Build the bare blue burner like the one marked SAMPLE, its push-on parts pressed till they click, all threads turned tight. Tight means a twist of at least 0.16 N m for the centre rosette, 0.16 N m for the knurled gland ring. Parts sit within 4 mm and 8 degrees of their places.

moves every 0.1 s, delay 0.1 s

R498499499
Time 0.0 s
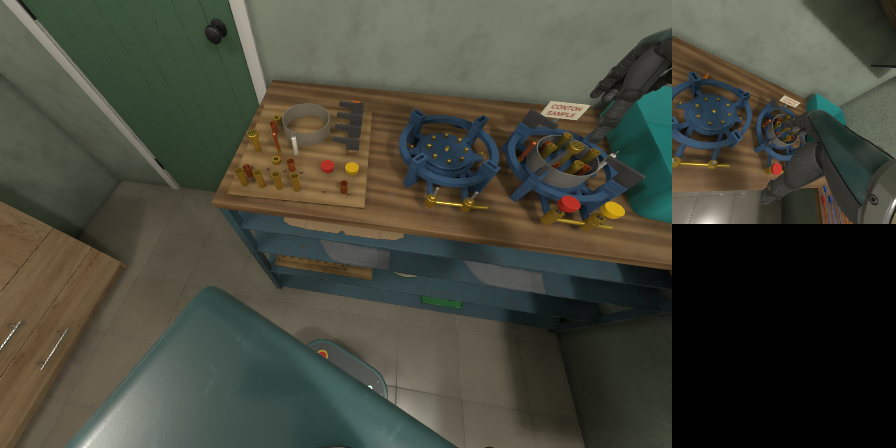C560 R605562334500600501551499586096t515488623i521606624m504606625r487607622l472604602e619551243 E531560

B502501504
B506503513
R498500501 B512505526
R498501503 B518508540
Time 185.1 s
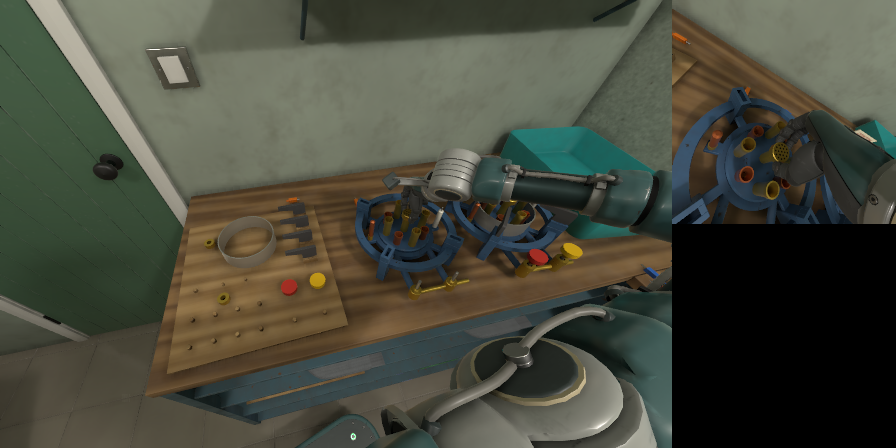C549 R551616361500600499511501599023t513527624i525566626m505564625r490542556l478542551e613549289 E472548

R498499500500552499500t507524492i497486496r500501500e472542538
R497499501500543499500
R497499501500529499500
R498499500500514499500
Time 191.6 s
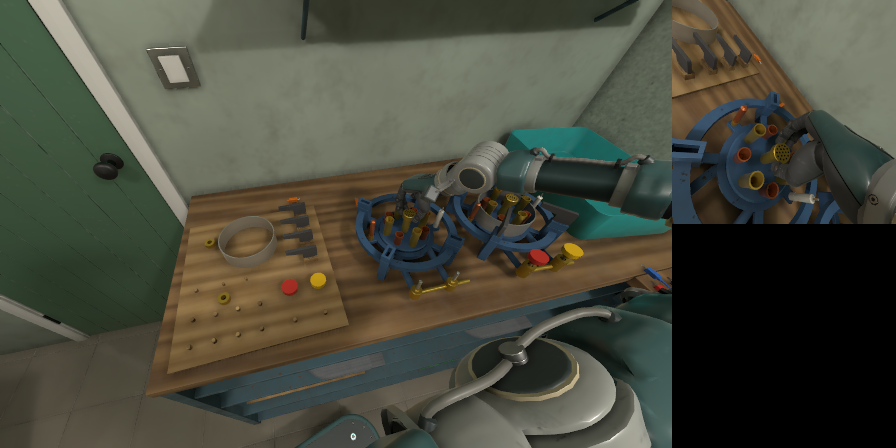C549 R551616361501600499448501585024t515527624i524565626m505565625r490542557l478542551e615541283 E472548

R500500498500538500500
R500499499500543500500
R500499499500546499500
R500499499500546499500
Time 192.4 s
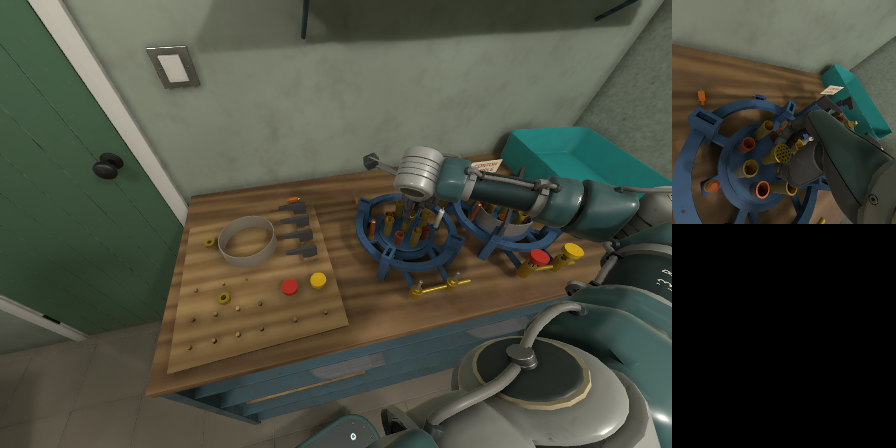C549 R551616361499600500563500577023t510526624i525563625m506566625r490542556l478542551e607563300 E472548

R500499498500487500500
Rt514526491i497488495m500486494
hold
Ri496485494m500489495
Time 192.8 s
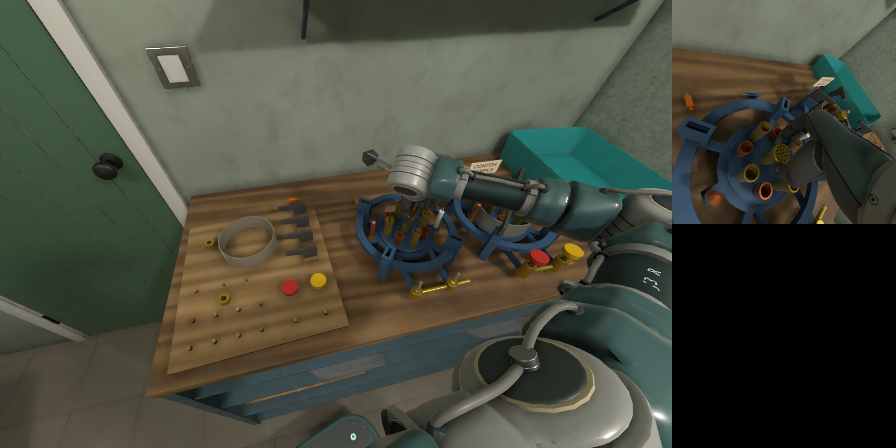C549 R551616361499600501566500575023t513526624i525564626m506565625r490543556l478542551e606564300 E472548

hold
R499499499500501500500t508530489i496484495m500487495
R499499499500503500500t509531488
R499499499500504500500i497483494
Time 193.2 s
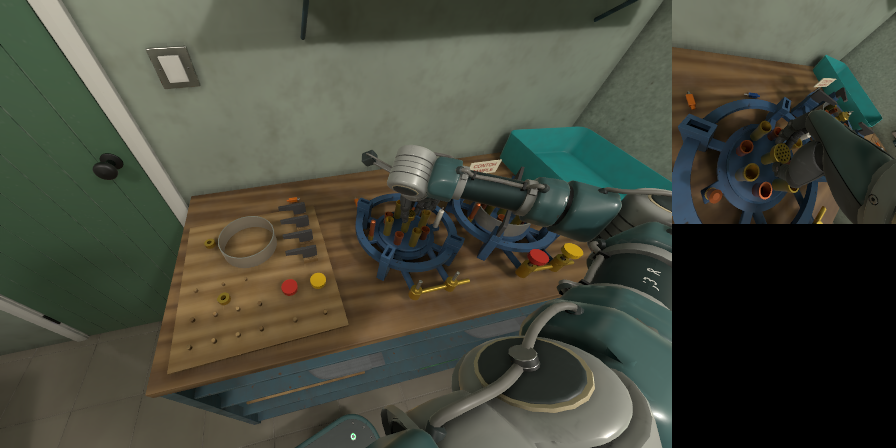C549 R551616361499600500566500575023t513526624i524564625m506565625r490543556l478542551e606564301 E472548

R499499499500505500500m499486494
R499499499500506500500
R499499499500506500500
R500499499500504500500t512531488
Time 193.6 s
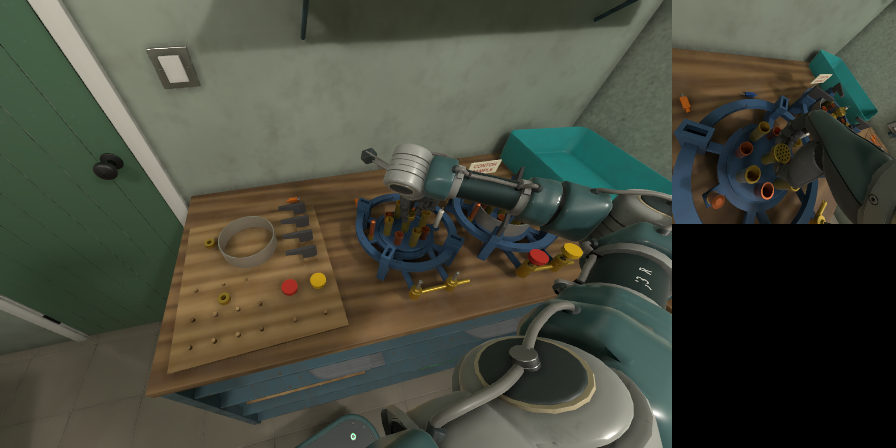C549 R550616361500600500571500570023t511527624i525564625m505565625r490543556l478542551e605566302 E472548

R500499498500499500500
hold
hold
R499499499t513531488
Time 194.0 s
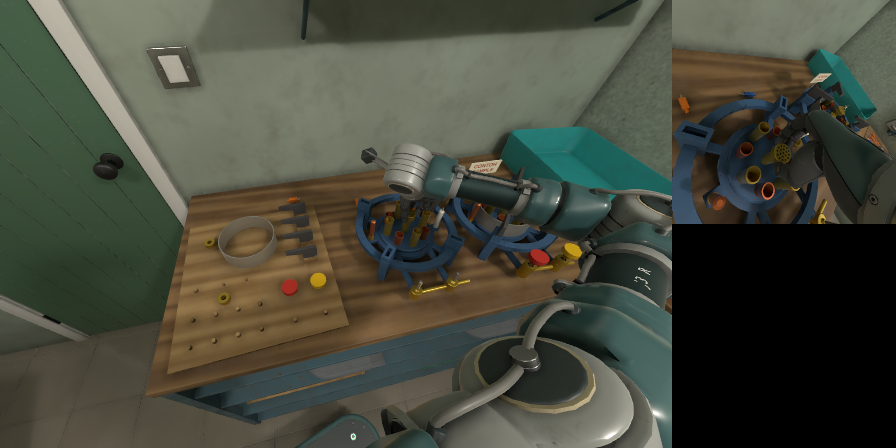C549 R551616361499600500571500570023t511527624i525564625m505565625r490543556l478542551e605566302 E472548

hold
Rt510522493i497488496m500490496
Rt503507499i499496499m500497499
R499498499t500499500i500501500m500501500
R499496499t500499500i500501500m500501500
R499494498t501499500i500502500m500502500
R500490498t501498500i500502500m500502500
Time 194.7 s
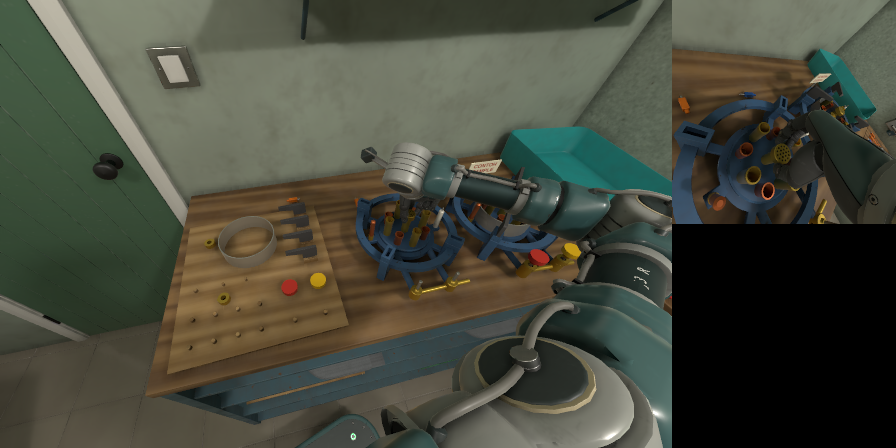C549 R550615361499600500571500570027t511524624i525565626m505567625r490543556l478542551e604566302 E472548

R500486498t501495500i500507500m500506500r500499502l500499501
R500483498t502494500i499509500m501507500r500498504l500499504
R497482501t502496500i499506500m501504500l500499503
R488484509500499500500t502499500r500499506l501499505
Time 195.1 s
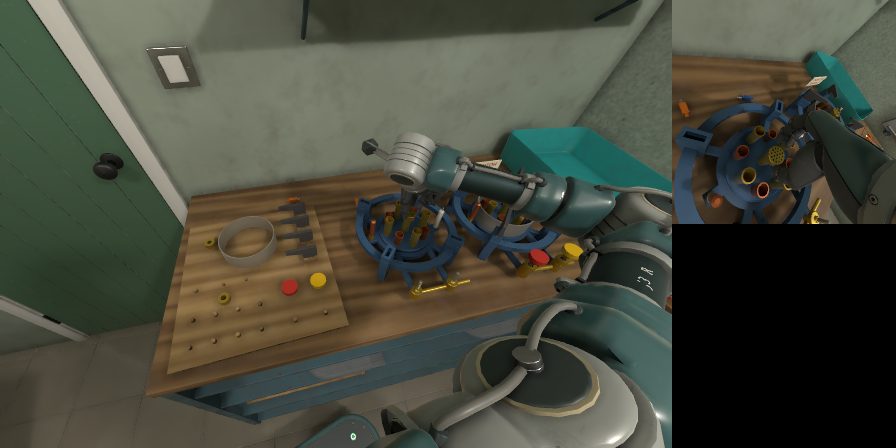C549 R551610361499600500572500570037t512520624i525572626m505573625r490542558l478541552e605565302 E472548

R477488519499497501500l500500503
R466492529499496501500r500500504l500500503
R459495535498496501500t501500501l500500502
R453497536498495502500r500500502
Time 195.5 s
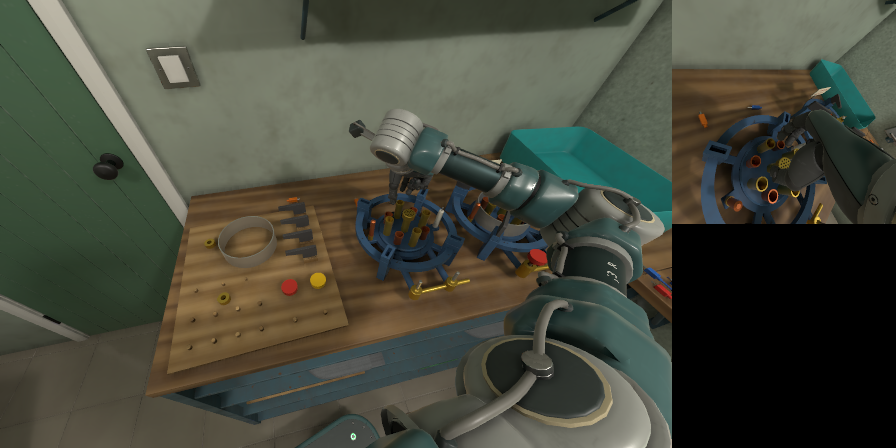C549 R541605370498600499569502572040t514519624i524574626m506574625r490541563l478540557e595572311 E472548

R451498535499494502500t501500500e453509529
R450500533499494502500r500500502l501500501e452504526
R449501531498494502500e450501523
R447503528498493502500l500499501
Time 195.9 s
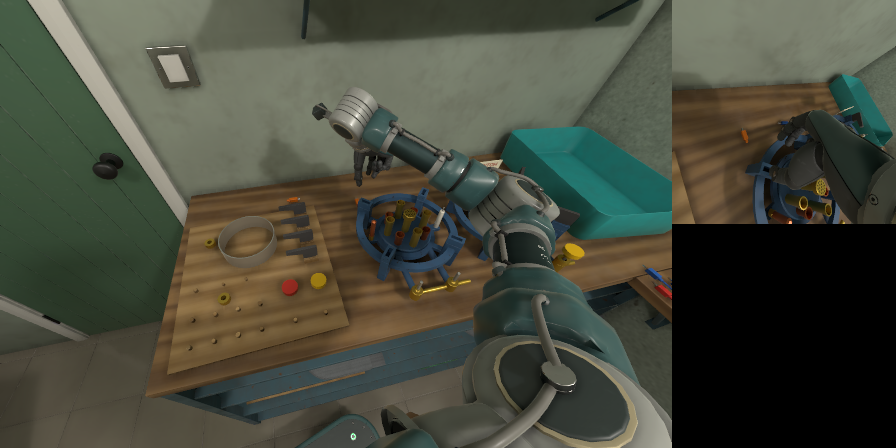C549 R521604385496600495563507577040t515519624i524574626m506574625r490541565l478540558e574577324 E472548

R445504525498493502500l500499501
R443506520498492502500
R441507514498491503500
R441509506497491503500
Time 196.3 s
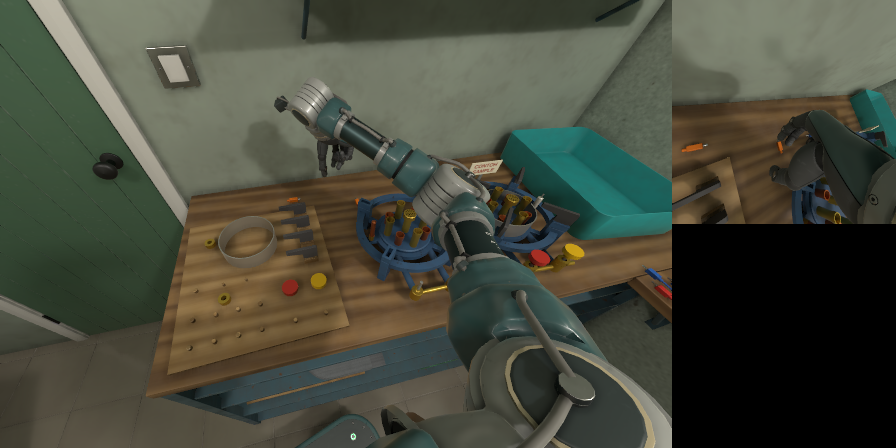C549 R497606396494599489554512583040t515519624i524574626m506574625r490541566l479539560e550576331 E472548

R441511497497491502500
R443513486497491502500
R447515476496491503500e467503496
R453518468496491502500
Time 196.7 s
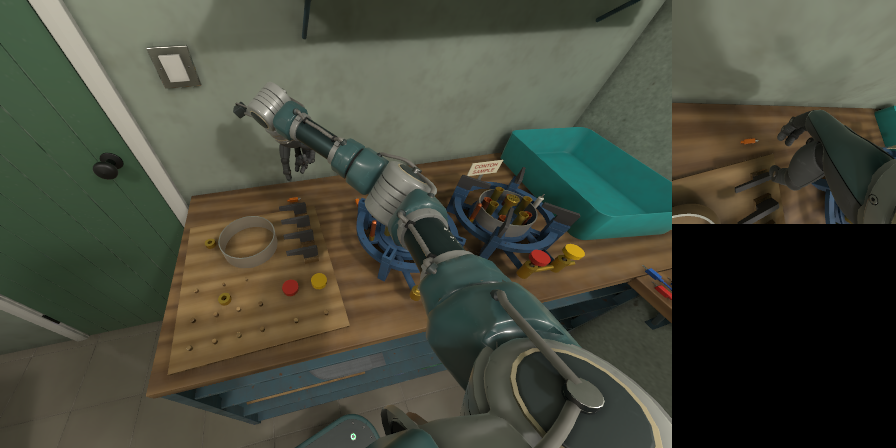C549 R471611395493598482541519589040t515519624i524574626m506574625r490541566l479539560e530576331 E472548

R459520463497492502500
R466522461497493502500
R475522466497494501500
R484521476498496500500
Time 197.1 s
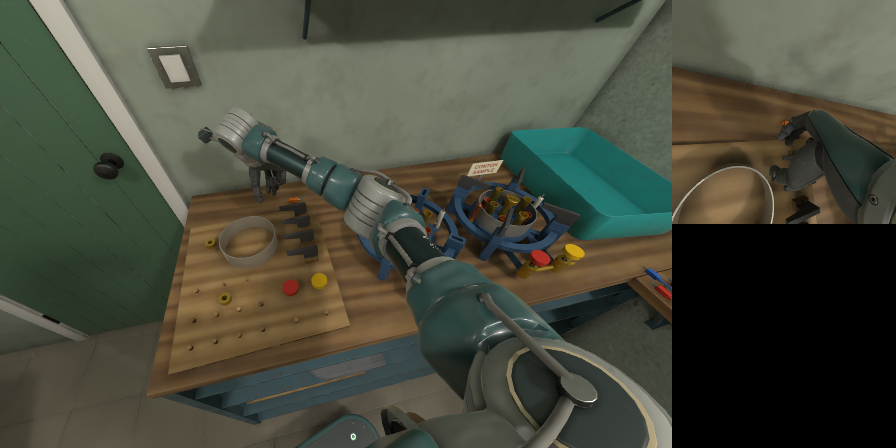C549 R453619380493597476530525592040t515519624i524574626m506574625r490541566l479539560e522581328 E472548

R492518486499498500500
R497510493
hold
hold
